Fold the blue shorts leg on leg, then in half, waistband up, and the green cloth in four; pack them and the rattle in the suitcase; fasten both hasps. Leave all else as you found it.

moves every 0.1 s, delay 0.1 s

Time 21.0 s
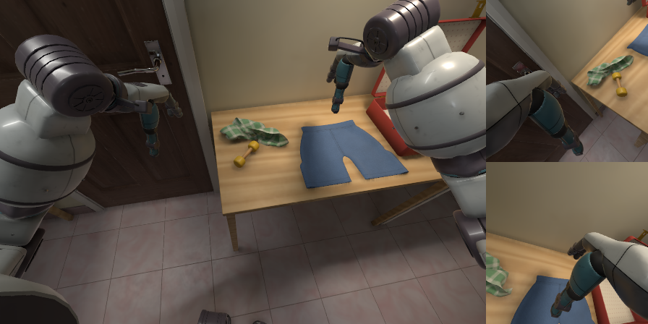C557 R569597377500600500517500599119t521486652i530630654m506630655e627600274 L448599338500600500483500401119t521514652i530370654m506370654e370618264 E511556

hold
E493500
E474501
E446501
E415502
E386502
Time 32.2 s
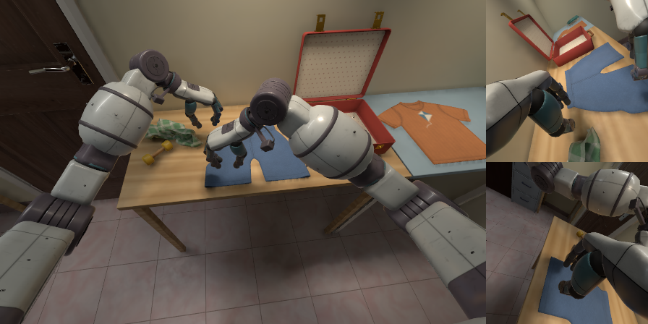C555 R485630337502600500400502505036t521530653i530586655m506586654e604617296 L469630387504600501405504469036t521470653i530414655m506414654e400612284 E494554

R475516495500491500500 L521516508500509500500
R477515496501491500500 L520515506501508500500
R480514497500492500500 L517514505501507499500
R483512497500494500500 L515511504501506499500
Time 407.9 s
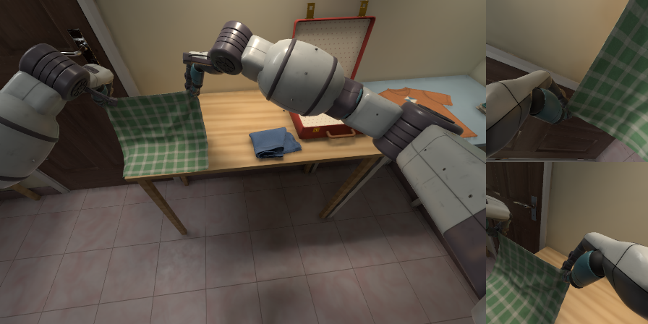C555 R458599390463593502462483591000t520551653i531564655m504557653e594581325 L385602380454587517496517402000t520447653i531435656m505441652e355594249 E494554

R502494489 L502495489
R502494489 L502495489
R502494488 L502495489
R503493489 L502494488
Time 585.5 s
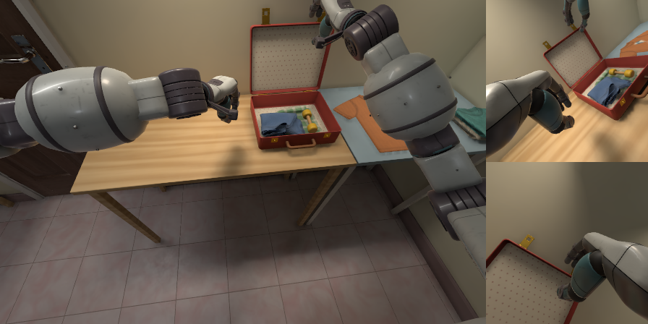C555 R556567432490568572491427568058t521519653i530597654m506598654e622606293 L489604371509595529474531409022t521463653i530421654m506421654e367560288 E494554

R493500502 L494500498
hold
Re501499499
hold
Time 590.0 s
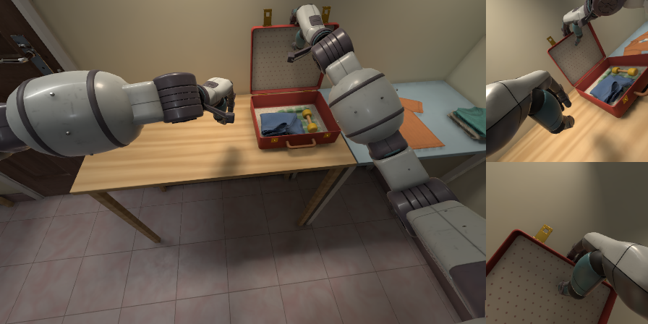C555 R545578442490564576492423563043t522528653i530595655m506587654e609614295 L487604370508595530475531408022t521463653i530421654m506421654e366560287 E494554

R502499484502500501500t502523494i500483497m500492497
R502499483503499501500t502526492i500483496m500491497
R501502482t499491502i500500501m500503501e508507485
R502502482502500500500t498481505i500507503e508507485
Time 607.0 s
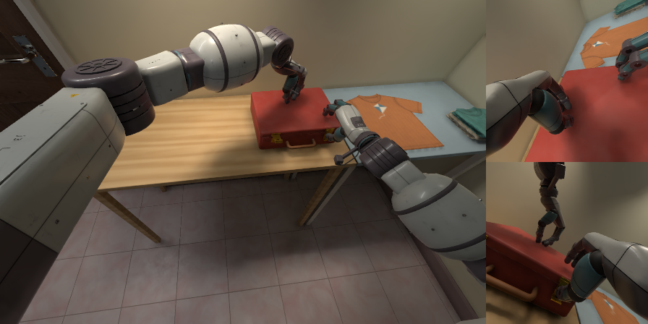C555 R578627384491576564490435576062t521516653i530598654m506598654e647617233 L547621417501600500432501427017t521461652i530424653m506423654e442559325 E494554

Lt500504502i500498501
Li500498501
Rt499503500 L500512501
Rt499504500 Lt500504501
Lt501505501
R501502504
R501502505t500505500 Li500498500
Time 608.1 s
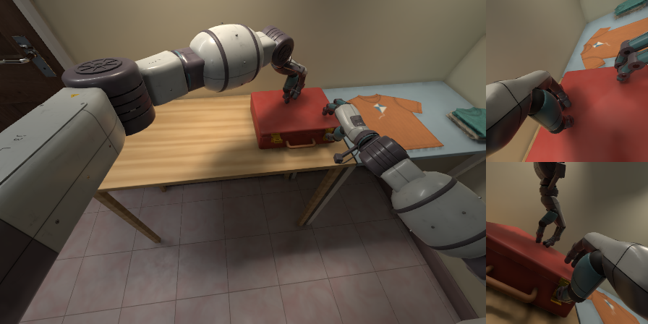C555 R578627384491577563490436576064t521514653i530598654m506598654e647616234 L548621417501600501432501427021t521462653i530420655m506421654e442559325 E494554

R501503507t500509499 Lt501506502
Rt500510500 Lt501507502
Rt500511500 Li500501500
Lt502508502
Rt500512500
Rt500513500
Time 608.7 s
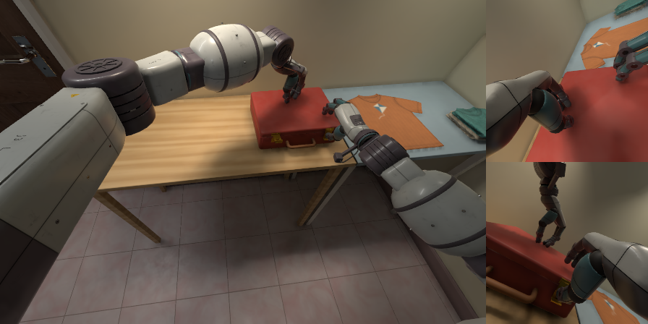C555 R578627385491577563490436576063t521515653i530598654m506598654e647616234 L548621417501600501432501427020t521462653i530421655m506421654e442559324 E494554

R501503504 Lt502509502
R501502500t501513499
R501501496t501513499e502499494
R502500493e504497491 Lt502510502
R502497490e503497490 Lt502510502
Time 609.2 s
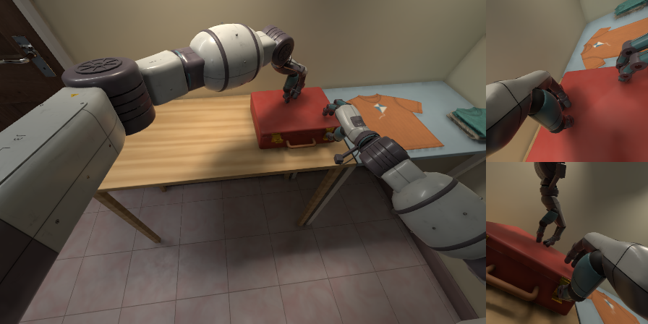C555 R578627382491577564490436576055t521523653i530598654m506598654e648615231 L548621417501600501432501427021t521462653i530421655m506421654e442558324 E494554

R500493490500500500500t501502500e504496491 Lt502510502
R499490491t500493501 Lt502510502
R498485493t500491501
R496483495t500492500
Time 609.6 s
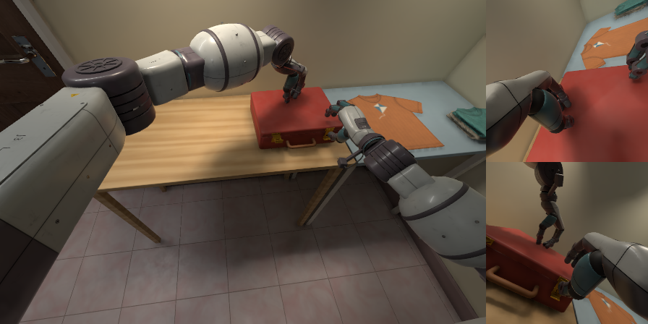C555 R578623378491576564491436576054t522524653i530598654m506598654e650613229 L548621417501600501432501427021t521462653i530421655m506421654e442558324 E494554

R493484498 Lt502511502
R490487500t500498500
R488490501
R488492501
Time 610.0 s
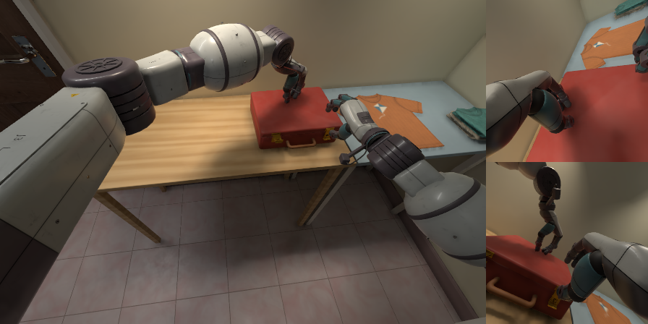C555 R575616376491576564490436576060t522518653i530598654m506598654e650612232 L548621417501600501432501427021t521462653i530421655m506421654e442558324 E494554

R488494501
R490496502 Lt502511502
R494499502
Lt502512502
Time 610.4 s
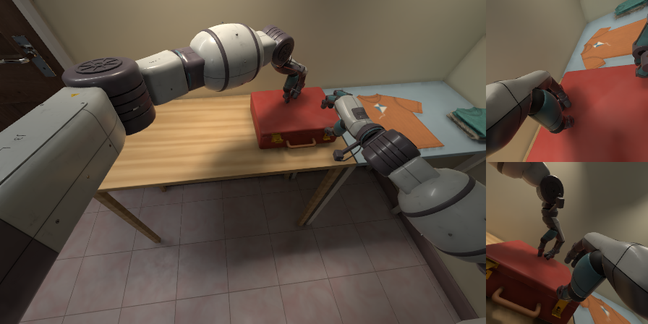C555 R570613376492577564490436576060t522518653i530598654m506598654e649614234 L548621417501600501432501427021t521462653i530421655m506421654e442558324 E494554

hold
hold
R497501501 Lt503512502
R492500501
R489500500
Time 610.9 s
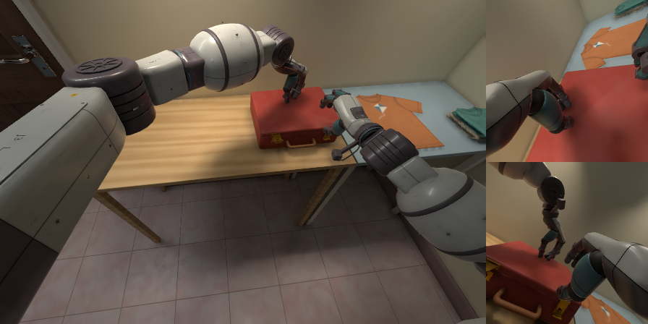C555 R569613376491577564490436576060t522518653i530598654m506598654e648615235 L548621417501600501432501427022t521463653i530421655m506421654e442558324 E494554

R488500500
R486500500
R485499500e493507508
R483500500e492507509
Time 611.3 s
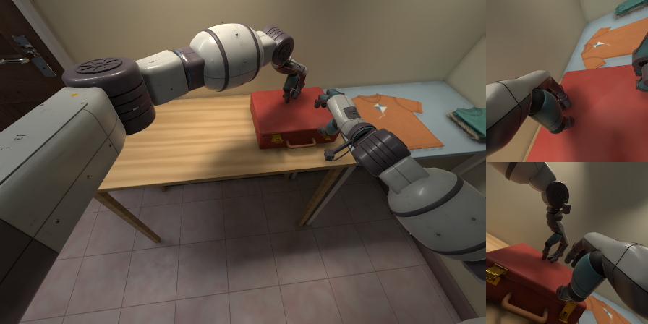C555 R563612375492577564490436576060t522518653i530598654m506598654e644618238 L548621417501600501432501427022t521463653i530421655m506421654e442558324 E494554

R482500500 Lt502512502
R481500500
R480501500
R480500500
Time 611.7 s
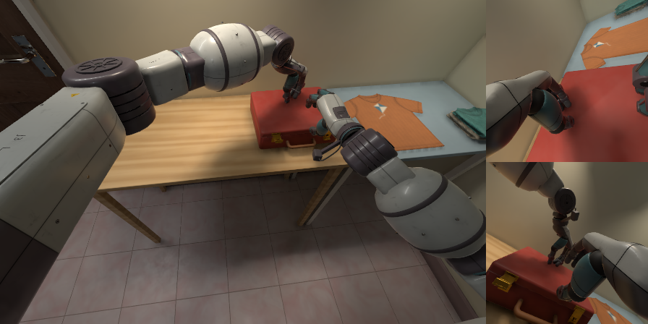C555 R555612375492577564491436576060t522518653i530598654m506598654e638623241 L548621417501600501432501427022t521463653i530421655m506421654e442558324 E494554

R479500500 Lt502513503
R478501500
R479501501
R479502501e485510510
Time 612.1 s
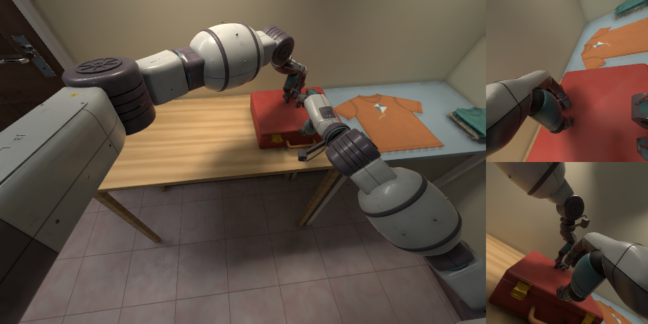C555 R546612374492577564490436576060t522518653i530598654m506598654e631629245 L548621417501600501432501427022t521463654i530421655m506421654e442558324 E494554

R479502501
R480502501
R482502502
R484503502 Lt503513502
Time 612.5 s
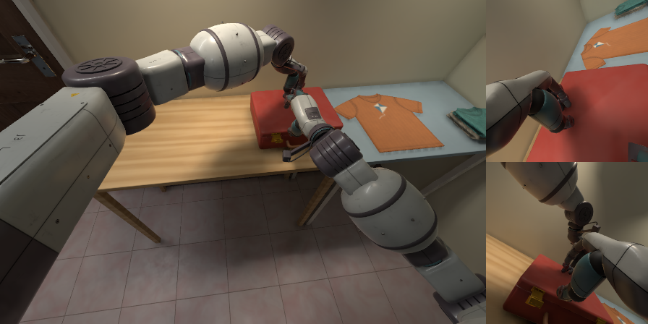C555 R537612374492577564491436576060t522518653i530598654m506598654e624633249 L548621417501600501432501427021t521463654i530421655m506421654e442558324 E494554

R486504502
R488506502
R490508502 Lt502513501
R492509503
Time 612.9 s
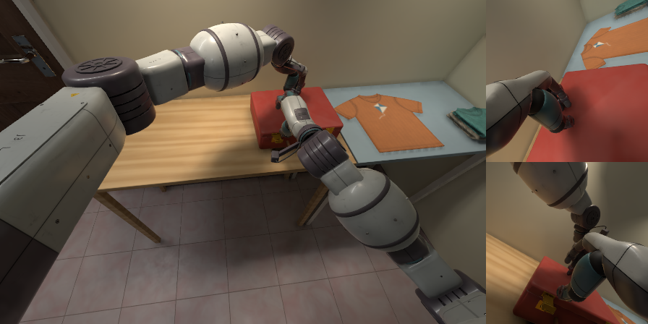C555 R531614374492577564490436576060t522518653i530598654m506598654e618636250 L548621417501600501432501427022t521463654i530421655m506421654e442558324 E494554

R494508503
R496506502 Lt502513502
hold
hold
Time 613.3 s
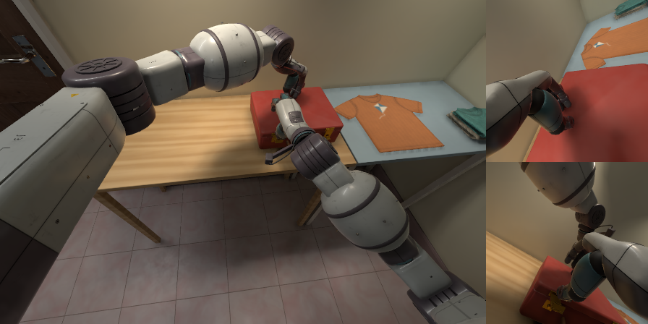C555 R529616374492577564490436576060t522518653i530598654m506598654e616638250 L548621417501600501432502427022t521464653i530421655m506421654e442558324 E494554

hold
R501503501
R501505501e503498499 Lt502512503
R500506501
R500505502
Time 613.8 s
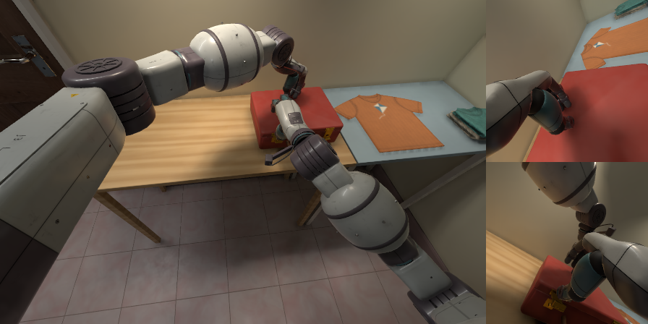C555 R529617374492577564490436576060t522518653i530598654m506598654e617637249 L548621418501600501432502427022t521463653i530421655m506421654e442558324 E494554

R500505501
R501506501
R501506501
R500506501
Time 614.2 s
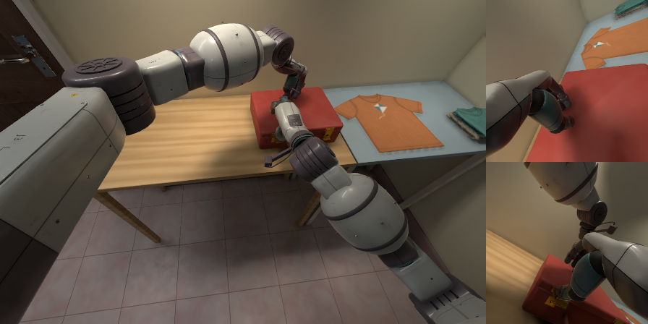C555 R529619374491577564490436576060t522518653i530598654m506598654e617638248 L548621417501600501432501427022t521463653i530421655m506421654e442558324 E494554

R500506500
R500507500t500499500 Lt503512502
R501506500
R501506500
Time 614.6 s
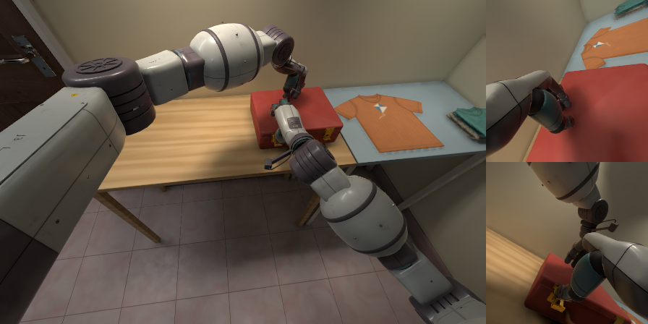C555 R529621374491577564490436576059t522518653i530598654m506598654e617638246 L548621417501600501432501427022t521463653i530421655m506421654e442558324 E494554

R500506501
R500506501
R500506501
R500506501 Lt502512502
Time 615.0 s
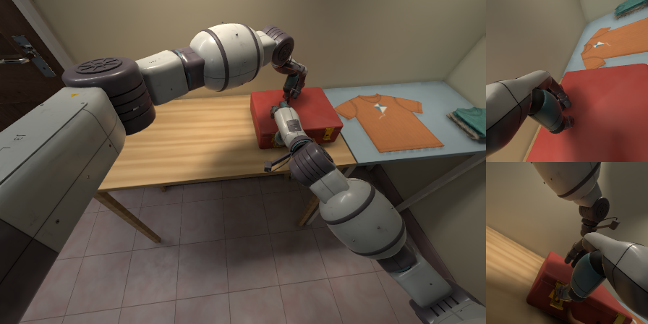C555 R529623373491577564490436576060t522518653i530598654m506598654e616639245 L548621417501600501432501427021t522463653i530421655m506421654e442558324 E494554

R500506502
R500506503t499499500
R500505503
R500505503
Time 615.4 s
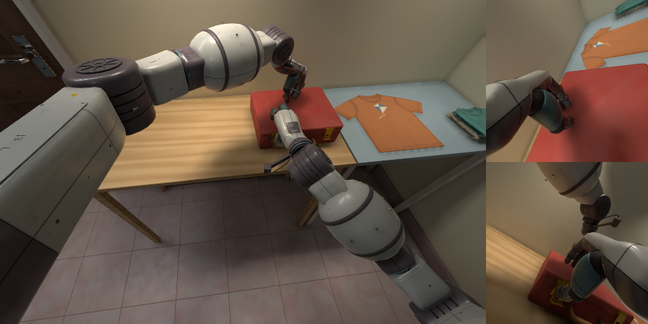C555 R529625374492577564490436576060t521517653i530598654m506598654e616639244 L548621417501600501432501427022t521463653i530421655m506421654e442558324 E494554

R500505503
R500505504 Lt502511502
R500505505
R500505506t501500500
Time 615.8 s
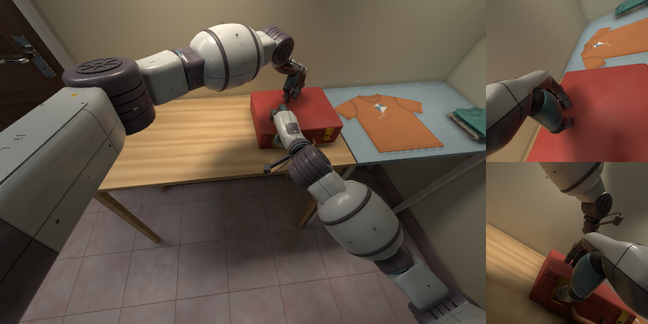C555 R529627375491577564490436576061t521517653i530598654m506598654e615640244 L548621417501600501432501427021t521463653i530421655m506421654e442558324 E494554

R500504506t501501500
R499502505
R499501505
R500502506
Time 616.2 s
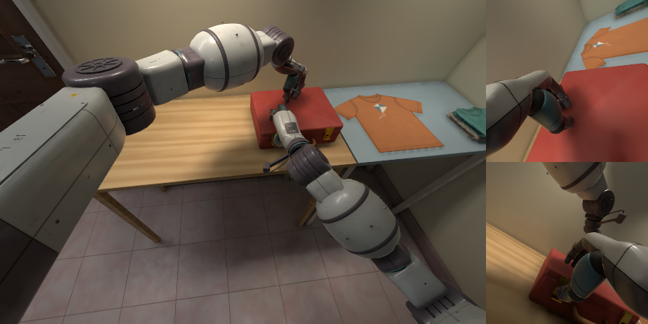C555 R529628376492577564490436576062t521516653i530598654m506598654e614640245 L548621417501600501432501427022t521463653i530421655m506421654e442558324 E494554

R500502507e501498505
R500503508t501504500
R500503508t501505500
Rt501507500
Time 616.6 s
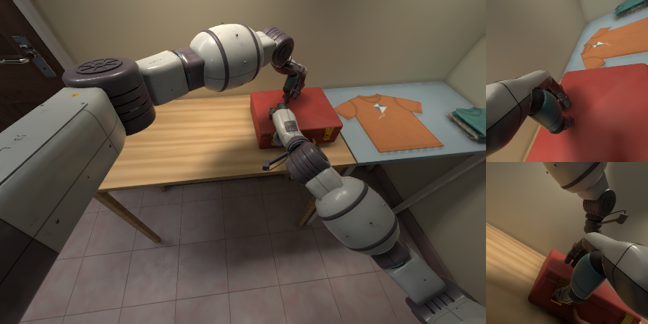C555 R528627378491577563490436577065t521513653i530598654m506598654e615639248 L548621418501600501432501427022t521463653i530421655m506421654e442559324 E494554

Rt501509500
Rt502510500
Rt502511500 Lt503510502
Rt502512500
R501504505t502509500i500504500m500504500 Lt503512502i500497500m500497500
R501503502t502505500i500507500m500507500 Lt503517502i500494500m500494501
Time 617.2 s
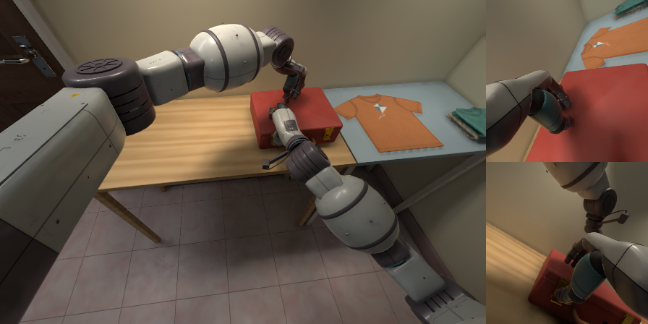C555 R528627378492578563490437577065t521513653i530599654m506599654e615639248 L548621418501600501432501427023t521463653i530420655m506420654e442559324 E494554

R501503498t502501500i500509500m500509500 Lt503522501i500491500m500491500
R501502494t502500500 Lt502527501i500490500m500490500
R502500491t501498501 L499511498t502532500i500489500m500489500
R502497488t500495500 L498507498t502534499i500486500m500489500
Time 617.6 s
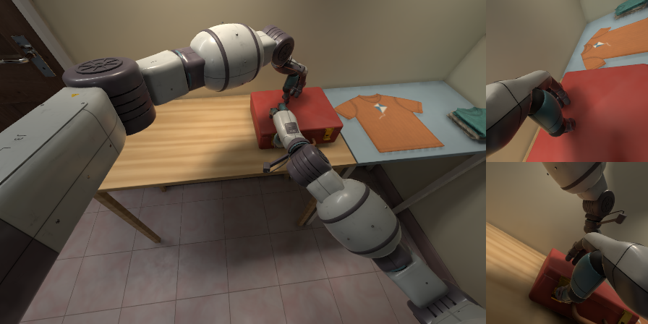C555 R529627374491577563490436576074t523514653i530608654m506608654e616639244 L548621417501600501432501427046t523475653i530409655m506408654e442558324 E494554

R503496488t499495500 L498502498t501534497i500484499m500489500
R505495488 L499495499t500522497i500484500m500489501
R508494487t499497500 L500489500t499494501m500491501
R511492487e515492491 L500485499t499482502i500501500m500497500e497489502
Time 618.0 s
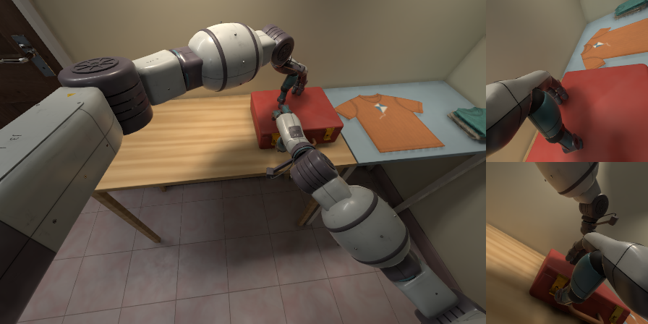C555 R531625368491577564490436576079t522509653i530608654m506608654e619638239 L548619416501600501432502427093t524506651i530391654m506395655e440557323 E494554

R513491487e517490492 L499485498t498481501i500505500m500501499
R513492487e516491489 L496485497500501500500t498490500i500505500
R513495488501500500500e515492487 L491485496
R514495489502500500500e515492485 L486484494500501500500
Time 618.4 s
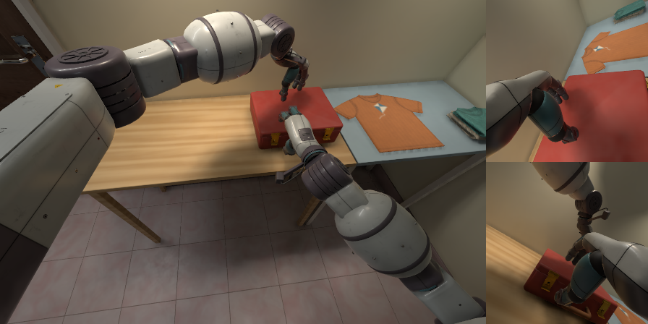C555 R537621363491576564490435575080t522508653i530608654m506608654e626634235 L546612415501600502431502427072t522488653i530396654m506396654e436553324 E494554

R515495489502500500500 L481485493500501499500
R515495490502500500500 L478486492500501499500
R516496491502500500500 L476488491500501500500
R516497491502500500500 L476491491500501500500
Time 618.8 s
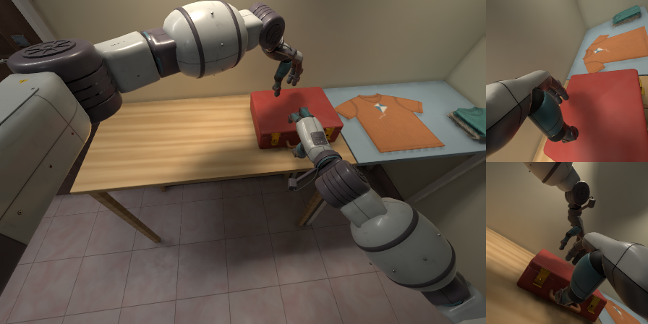C555 R544619359491574567490433573080t522508653i530608654m506608654e632630228 L537606411502600503430503428071t521488653i530396654m506396654e425551322 E494554

R516497492502501500500 L476493492500501499500e473496494
R516498493502501500500 L477495492e475496494
R515499495 L477496492499502500500e478497494
R514499495501500500500 L478498492499502500500
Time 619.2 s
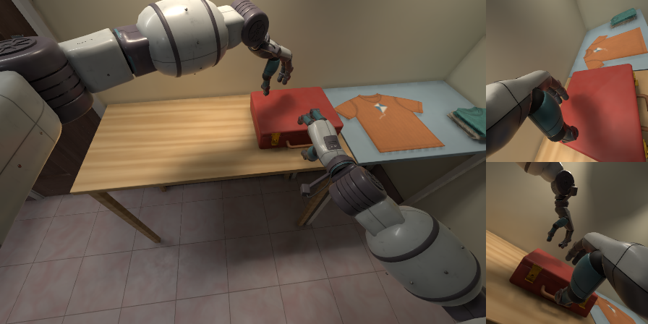C555 R551617356491572568491431572080t522508653i530608654m506608654e637627221 L527603408503600503429504430071t521488653i530396654m506396654e414549319 E494554

R513499496502500500500 L478498493
R511500497 L478499492500501500500
R509500498 L478498492500502500500
R505500499 L478498493
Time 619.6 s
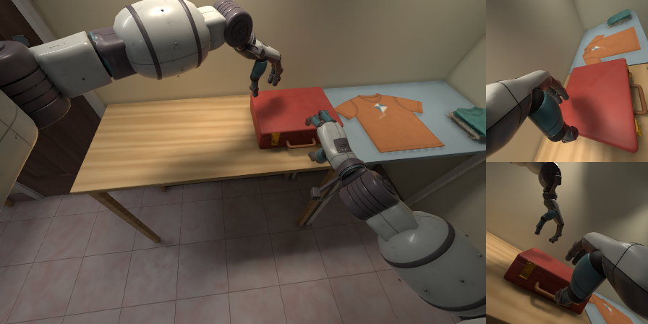C555 R556617355490571570491430570080t522508653i530608654m506608654e640624216 L517602404503600504428505431071t521488653i530396654m506396654e404550315 E494554

L479499494e481498492
L481500494499501500500e481498491
R500500500 L482500494e484499492
L484500494500501499500e484499492
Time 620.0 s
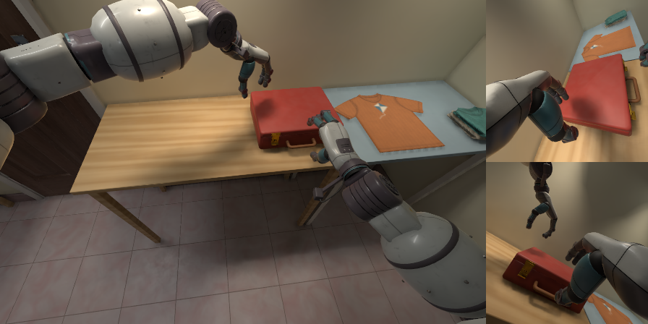C555 R556617355491571570491430570080t522508653i530608654m506608654e641623216 L509602401503600503427505432071t521488653i530396654m506396654e396549312 E494554

L485500496e486500493
L487500496500501500500e489502494
L489499497
L494500498
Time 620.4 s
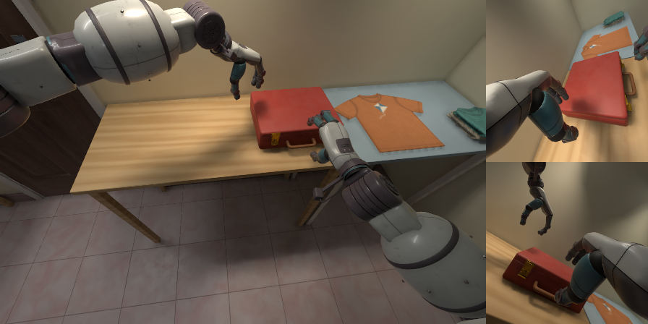C555 R556617355491571570491430570080t522508653i530608654m506608654e641623216 L503601400504600504426506433071t521488653i530396654m506396654e391550309 E494554

L498501499
hold
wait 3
R500499498
hold
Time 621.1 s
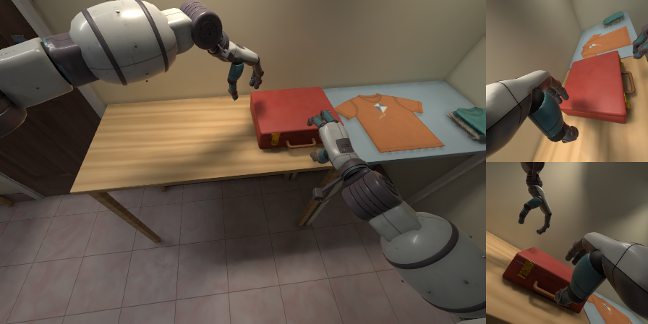C555 R556617355491571570491430571080t522508653i530608654m506608654e641623215 L502601399504600504426505433071t521488653i530396654m506396654e391550308 E494554

hold
hold
hold
hold
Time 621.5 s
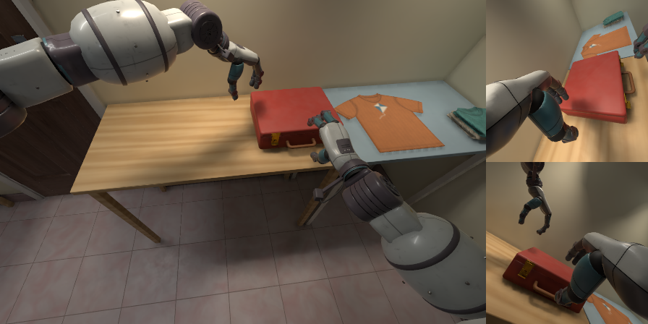C555 R556617354491571570491430571080t522508653i530608654m506608654e641623215 L502601399504600504426505433071t521488653i530396654m506396654e391550308 E494554

hold
hold
hold
hold
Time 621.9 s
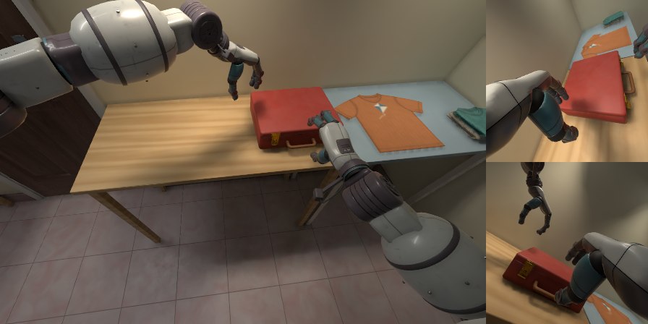C555 R556617354491571570491430571080t522508653i530608654m506608654e641623215 L502601399504600504426505433071t521488653i530396654m506396654e391550308 E494554

hold
hold
hold
hold
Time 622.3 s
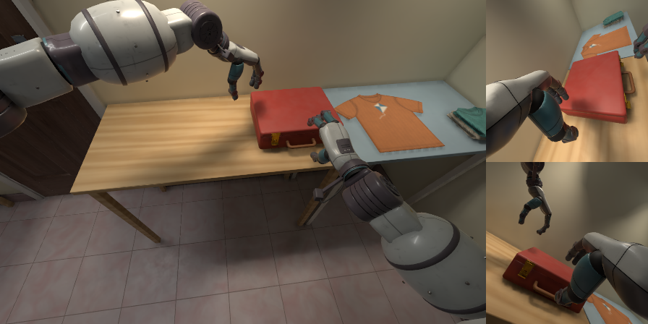C555 R556617354491571570491430571080t522508653i530608654m506608654e641623215 L502601399504600504426505433071t521488653i530396654m506396654e391550308 E494554

done
